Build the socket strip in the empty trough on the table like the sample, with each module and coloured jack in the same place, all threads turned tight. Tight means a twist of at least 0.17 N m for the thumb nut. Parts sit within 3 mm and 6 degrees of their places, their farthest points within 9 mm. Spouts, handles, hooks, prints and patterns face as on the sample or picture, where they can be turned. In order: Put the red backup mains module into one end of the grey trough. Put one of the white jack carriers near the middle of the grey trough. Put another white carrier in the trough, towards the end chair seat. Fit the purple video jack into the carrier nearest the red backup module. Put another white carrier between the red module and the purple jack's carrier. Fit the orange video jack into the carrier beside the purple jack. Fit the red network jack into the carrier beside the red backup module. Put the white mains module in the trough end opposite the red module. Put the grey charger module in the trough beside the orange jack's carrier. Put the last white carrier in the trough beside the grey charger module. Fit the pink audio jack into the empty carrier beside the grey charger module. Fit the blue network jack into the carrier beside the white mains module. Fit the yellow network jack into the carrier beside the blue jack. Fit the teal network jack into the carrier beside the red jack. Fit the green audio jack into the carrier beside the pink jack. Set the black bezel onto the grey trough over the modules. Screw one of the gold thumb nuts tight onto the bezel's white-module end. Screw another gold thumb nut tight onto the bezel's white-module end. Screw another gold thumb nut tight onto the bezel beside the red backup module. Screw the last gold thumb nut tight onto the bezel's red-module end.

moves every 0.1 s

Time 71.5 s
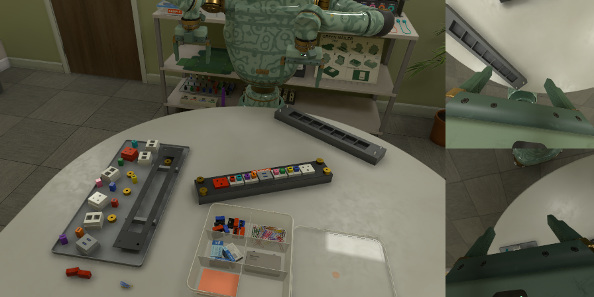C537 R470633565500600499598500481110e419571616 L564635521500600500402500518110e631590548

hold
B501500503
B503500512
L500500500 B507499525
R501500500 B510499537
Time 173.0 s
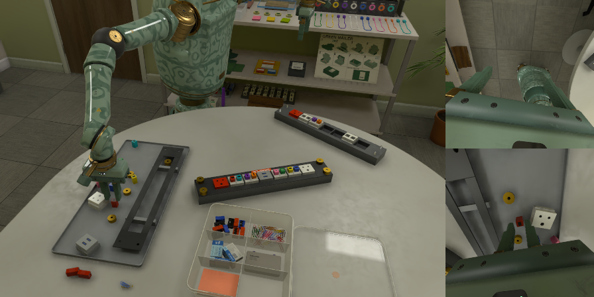C537 R421682428501600499400501509022e417590491 L592635645500600500460500408110e571591714

R500507498
R499509500
R500506500
R499502500
hold
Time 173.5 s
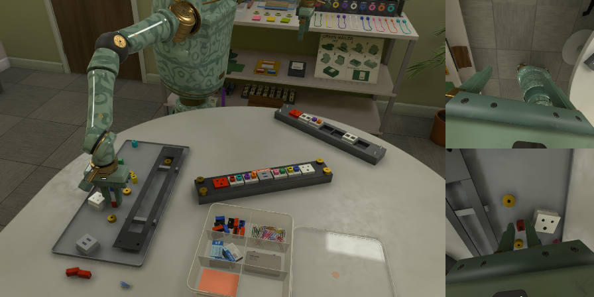C537 R421685428500600500400500510022e420593490 L592635645500600500460500408110e571591714

R500499500500500500485
R500499500
hold
hold
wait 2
R500490500
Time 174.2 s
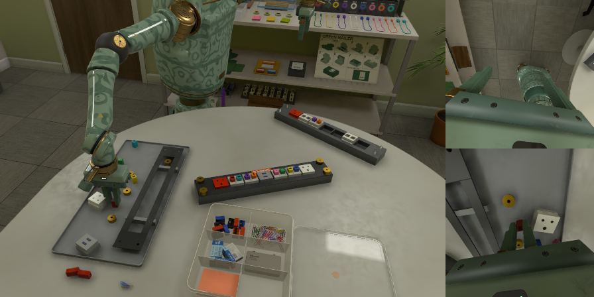C537 R421685428500600500400500510014e420593490 L592635645500600500460500408110e571591714

R501479501
R507466504e484483512
R516459508500499500500e482479515
R532466515500497499500
R547480521500495499500
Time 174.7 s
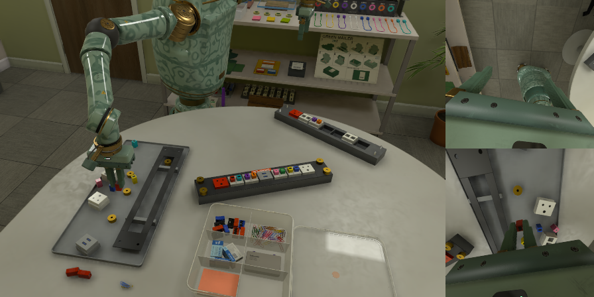C537 R428669431500600500400500508014e413583495 L592635645500600500460500408110e571591714

R555491525501494500500
R557498527501493500500
R556500528501492499500
R555500529500491499500e506504495
R554501530500491499500e509508492
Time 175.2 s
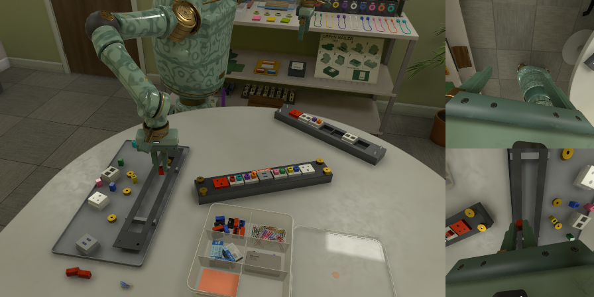C537 R458666446500600500400500494014e414580495 L592635645500600500460500408110e571591714

R555501530500491500500e512509490
R554500531501491500500e516513487
R553500532501490499500
R552500532500490499500
R551500533500491500500
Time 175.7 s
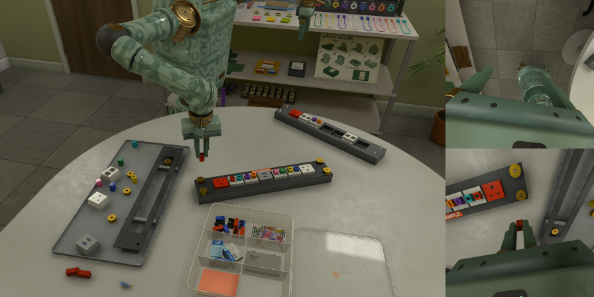C537 R487667463500600500403500477014e423588488 L592635645500600500460500408110e571591714

R551500533500491500500
R551500534500491499500
R550500536500491499500
R550499536500491500500
R549500537500491500500
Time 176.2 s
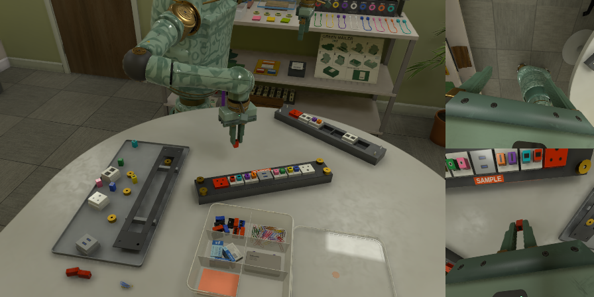C537 R514667481500600500408500461014e442603482 L592635645500600500460500408110e571591714

R549500537500491500500
R547500538500491499500e551519500
R547499539500491499500
R547499540500491499500
R546500541501490500500
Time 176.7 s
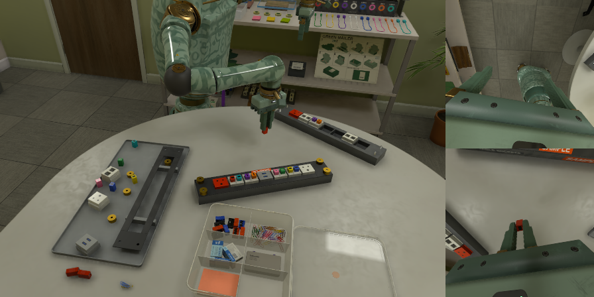C537 R540666502500600500416500446014e470614482 L592635645500600500460500408110e571591714

R545500541500490500500
R545500542500491499500
R544500543500492499500
R543500543500492499500
R543499543500493499500
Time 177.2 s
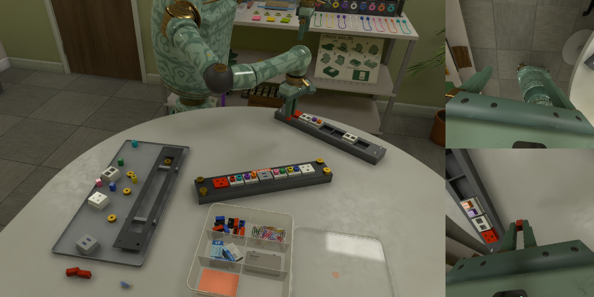C537 R564667525500600499426499432014e499616494 L592635645500600500460500408110e571591714

R541500543500495499500e545494532
R535506538500497499500e537496531
R527511530500498499500
R515515517
R505515506
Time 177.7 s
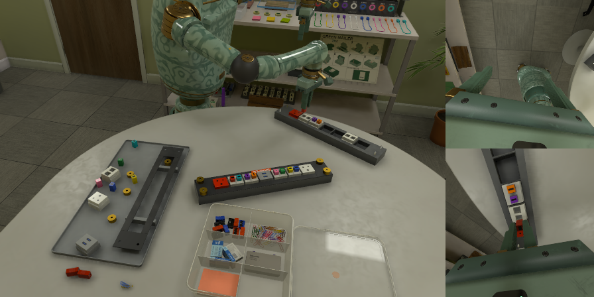C537 R581671543500600499431499428014e517616509 L592635645500600500460500408110e571591714

R500510500
hold
hold
hold
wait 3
R499500499
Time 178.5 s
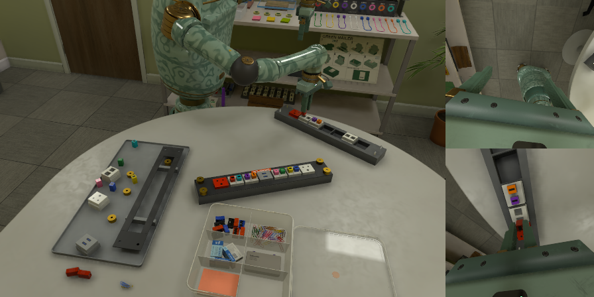C537 R581673543500600499430500428014e516618510 L592635645500600500460500408110e571591714

hold
R499499500
hold
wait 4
R501501499501500500500
R501503498
